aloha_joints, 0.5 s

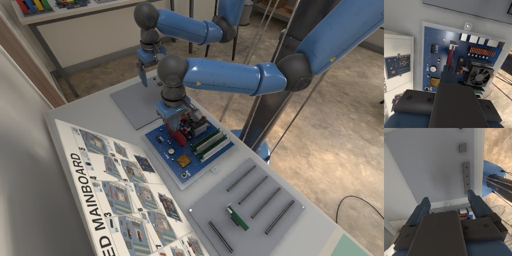R joints 11 -1 114 0 -112 79, 411 -279 126, 0 0 -100, -100 0 0, 94. L joints -33 19 81 3 -98 -57, 480 -52 92, 0 -6 -100, -100 0 0, 1. Torso joints 786. Base. Camera 675 271 556, -40 -47 -78, -78 62 3
[-0.568, 0.337, 1.414, 0.046, -1.717, -0.992, 0.01, 0.190, -0.023, 1.991, 0.002, -1.963, 1.385, 1.00, 0.786, 0.000, 0.000, 0.000]

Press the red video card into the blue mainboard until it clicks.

[-0.571, 0.345, 1.389, 0.037, -1.716, -0.990, 0.00, 0.191, -0.024, 1.992, 0.003, -1.963, 1.384, 1.00, 0.786, 0.000, 0.000, 0.000]
